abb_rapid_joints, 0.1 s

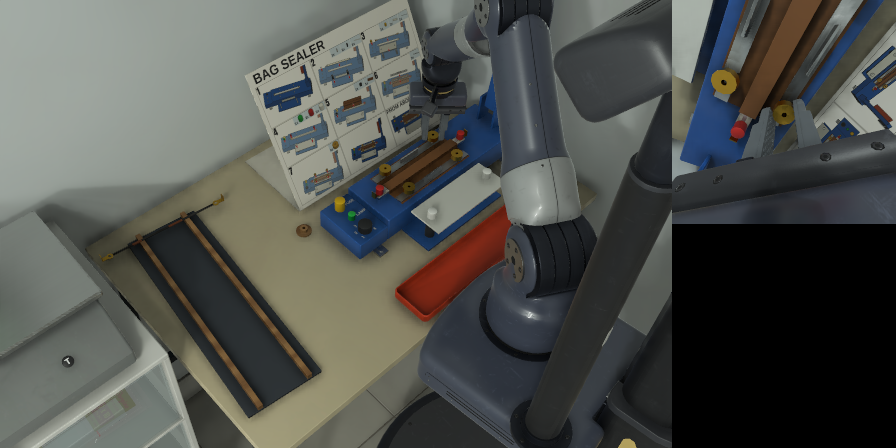R joints 34 52 79 0 49 -166, 475 -283 91, 0 -1 -100, 75 66 0, 24. Torso joints 532. Base. Camera -176 714 1185, 44 -47 -76, -73 -68 0
MoveAbsJ [34.2,51.6,79.4,-0.3,48.9,-165.6], vmax, fine, tool0;
g_MoveTo 23.7;
Set_torso [532.1];
Set_base [0.0,0.0,0.0];

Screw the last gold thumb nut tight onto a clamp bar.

MoveAbsJ [34.1,52.1,79.3,-0.4,48.5,-153.0], vmax, fine, tool0;
g_MoveTo 0.0;
